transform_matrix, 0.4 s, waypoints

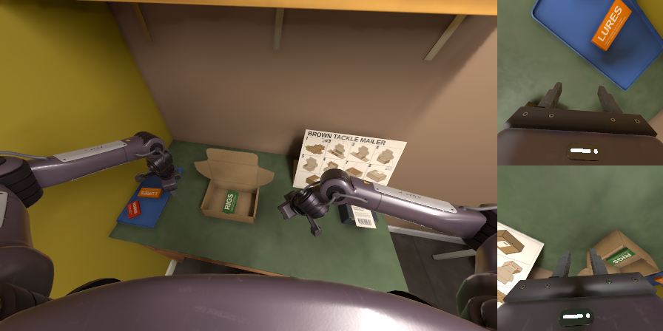R 408 -132 152, 36 15 -92, -54 84 -8, 36. L 504 357 106, 8 15 -99, 90 41 13, 70. Base. Head 2 52. Camera 131 3 759, 61 2 -79, 4 -100 0
right matrix: -0.760 -0.542 0.360 0.408 -0.526 0.837 0.150 -0.132 -0.383 -0.075 -0.921 0.152; gripper: 0.036
left matrix: -0.427 0.901 0.075 0.504 0.898 0.414 0.147 0.357 0.101 0.130 -0.986 0.106; gripper: 0.070
base: 0.000 0.000 0.000
head: 0.036 0.906

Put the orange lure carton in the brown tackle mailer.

right matrix: -0.760 -0.542 0.360 0.408 -0.526 0.837 0.149 -0.132 -0.382 -0.076 -0.921 0.152
left matrix: 0.025 0.997 0.075 0.519 0.971 -0.042 0.233 0.489 0.236 0.067 -0.969 0.070
head: 0.037 0.906
